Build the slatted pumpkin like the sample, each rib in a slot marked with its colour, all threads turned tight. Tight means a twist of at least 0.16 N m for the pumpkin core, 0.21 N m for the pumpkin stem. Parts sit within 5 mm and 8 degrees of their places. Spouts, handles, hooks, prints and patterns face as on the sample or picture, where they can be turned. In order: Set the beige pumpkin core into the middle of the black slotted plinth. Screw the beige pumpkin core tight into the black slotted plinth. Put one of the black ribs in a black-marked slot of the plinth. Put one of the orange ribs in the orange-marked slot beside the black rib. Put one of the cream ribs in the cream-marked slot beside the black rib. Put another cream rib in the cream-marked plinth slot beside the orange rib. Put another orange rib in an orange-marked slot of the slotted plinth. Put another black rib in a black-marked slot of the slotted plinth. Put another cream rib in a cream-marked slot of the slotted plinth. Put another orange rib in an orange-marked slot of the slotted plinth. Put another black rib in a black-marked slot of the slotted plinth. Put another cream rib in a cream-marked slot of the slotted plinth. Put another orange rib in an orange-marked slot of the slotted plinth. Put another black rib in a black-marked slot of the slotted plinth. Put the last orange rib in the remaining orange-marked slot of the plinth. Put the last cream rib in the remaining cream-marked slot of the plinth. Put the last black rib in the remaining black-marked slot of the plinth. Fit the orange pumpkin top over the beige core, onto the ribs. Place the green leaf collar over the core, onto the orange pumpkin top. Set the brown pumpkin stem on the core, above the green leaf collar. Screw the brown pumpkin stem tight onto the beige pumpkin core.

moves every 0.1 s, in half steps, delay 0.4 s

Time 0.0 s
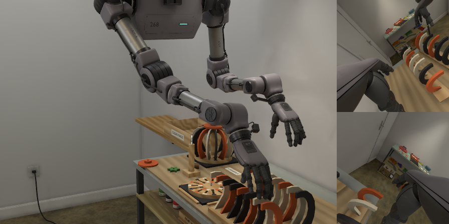C512 R562618540500600500543500410096t515488623i526605624m505606625r484606622l460602603e489547611 L605608629500600500457500590096t515512623i526395624m505394625r484394622l460398603e556562722

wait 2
Rr501490501l500498501
Rr504458494l505476507
Rr505436467l511447495
Rr504447447l512439467
Rr501475456l508459453
Rr500496477l502488464
Rr500499493l499501484
Rr500500495l500501494
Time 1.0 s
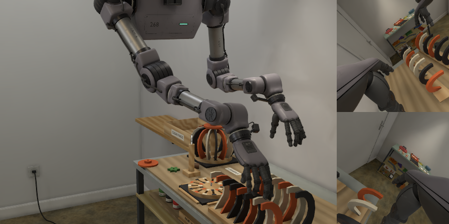C512 R562618540500600500543500410096t515488623i526605624m505606625r488565615l466577610e489547611 L605608629500600500457500590096t515512623i526395624m505394625r484394622l460398603e556562722

Rt500503501i500497501m500496500r500501496l500500496
R500498500t500507501i499493501m500493500
Rt500510501i499490501m500490500
Rt500511501i499489500m500489500
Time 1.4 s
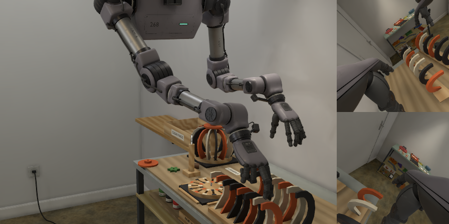C512 R562618540500600500543500410096t515488623i526605624m505606625r489539570l473538563e489547611 L605608629500600500457500590096t515512623i526395624m505394625r484394622l460398603e556562722

Rt500511500i499490500m500489500
Rt500511500i499490500m500489500
Rt500511500i499490500m500489500
Rt500511500i499490500m500489500
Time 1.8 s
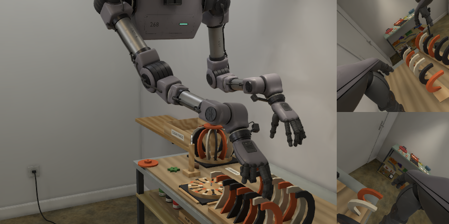C512 R562618540500600500543500410090t515494624i525598626m505600625r489540566l473538559e489547611 L605608629500600500457500590096t515512623i526395624m505394625r484394622l460398603e556562722

Rt500511500i499490500m500489500 B499499503
Rt500503500i500499500m500498500 B498498507
Rt501515498i499493499m500493498r500500498l500500498 B496496512
Rt500499500i500497500m500498500r500499500l500500501 B495494517
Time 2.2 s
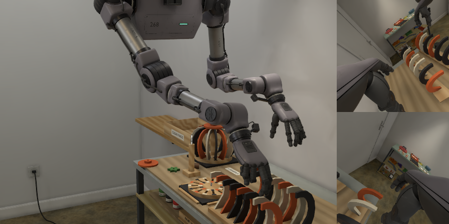C512 R562618540500600500543500410063t515507624i524585626m505586625r489540566l473538559e489547611 L605608629500600500457500590096t515512623i526395624m505394625r484394622l460398603e556562722

Rt500502500m500497500l500500501 B493492523
Rt500507499i500495499m500496500r500499500l500500501 B492490528
Rt499500500i500499500m500499500r500501500 B491488532
Rt500499500i500501500r500501500 B489487537
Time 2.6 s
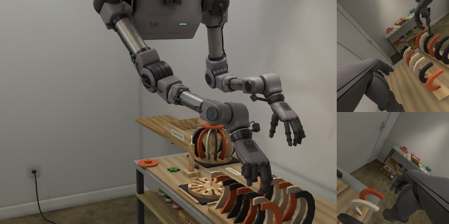C512 R563618541500600500544500410046t515517624i523578626m505578625r489540566l473538559e489547612 L605608632500600500456500590096t515512623i526395624m505394625r484394622l460398603e554562723

B488485542
Ri500501500 B486484547
Rt500499500 B486482550
B484480554
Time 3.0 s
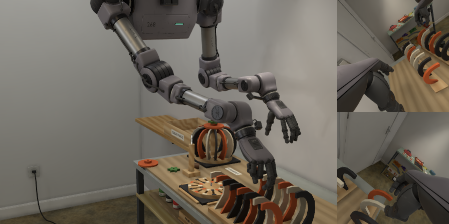C512 R569618548500600500551500414033t515524624i523572625m505573625r489540566l473538560e490547613 L603608641500600500449500586096t515512623i526395624m505394625r484394622l460398603e546562729

B483478559
B482477564
B482477566
B481475569
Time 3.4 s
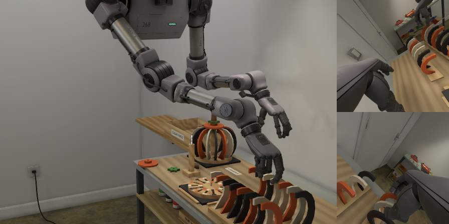C512 R576618561500600500561500421040t515519624i523574625m505574625r489540566l473538560e490547615 L599608658500600500439500579096t515512623i526395624m505394625r484394622l460398603e531562737

B480473573
B479472575
B478472578
B478471581
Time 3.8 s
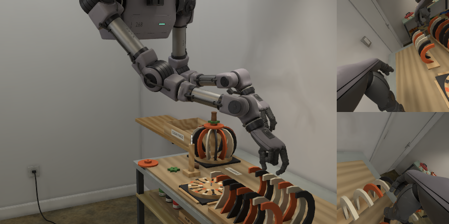C512 R584618579500600500574500433040t515519624i523574625m505574625r489540566l473538560e490547617 L590608679500600500426500567096t515512623i526395624m505394625r484394622l460398603e508562746

B477469584
B477469584
B476468588
B476468589
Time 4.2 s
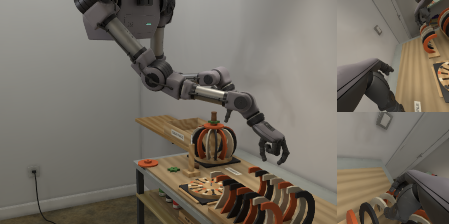C512 R590618604500600500587500450040t515519624i523574625m505574625r489540566l473538560e489547621 L574608702500600500413500550096t515512623i526395624m505394625r484394622l460398603e480562750

B475466591
B475467590
B475466593
B475466593
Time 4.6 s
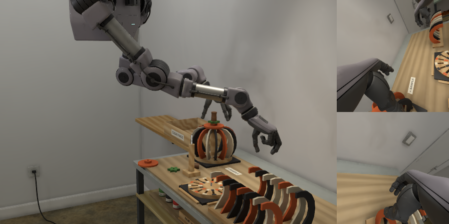C512 R589618632500600500596500473040t515519624i523574625m505574625r489540566l473538560e487547624 L550608724500600500404500527096t515512623i526395624m505394625r484394622l460398603e447561747

B475466592
B475466591
B475466591
B475467591
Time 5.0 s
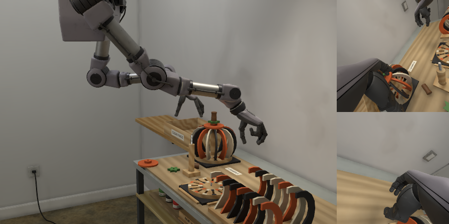C512 R581618661500600500600500499040t515519624i523574625m505574625r489540566l473538560e485547628 L519608740500600500400500501096t515512623i526395624m505394625r484394622l460398603e414561736

B475467591
B475467590
B476468588
B477469585
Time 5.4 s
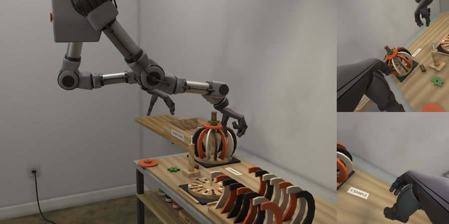C512 R565618688500600500597500525040t515519624i523574625m505574625r489540566l473538560e481547630 L485608747500600500403500475096t515512623i526395624m505394625r484394622l460398603e385561716

B478470583
B478470581
B478471578
B479473575
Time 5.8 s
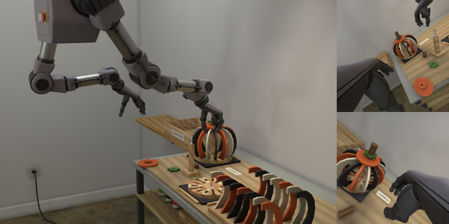C512 R544618708500600500587500549040t515519624i523574625m505574625r489540566l473538560e477547631 L451608745500600500413500451096t515512623i526395624m505394625r484394622l460398603e362561690

B479473574
B480474571
B482476565
B483478563
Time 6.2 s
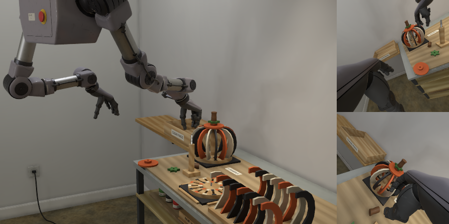C512 R521618722500600500574500567040t515519624i523574625m505574625r489540566l473538560e474547632 L422608737500600500426500433096t515512623i526395624m505394625r484394622l460398603e348561662

B484480558
B484481554
B485482551
B486483547
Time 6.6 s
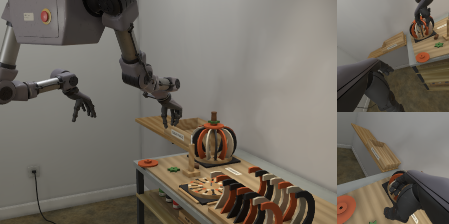C512 R498618729500600500559500581040t515519624i523574625m505574625r489540566l473538560e471547631 L399608724500600500441500419096t515512623i526395624m505394625r484394622l460398603e341562636

B488485542
B489486537
B491488532
B492490528
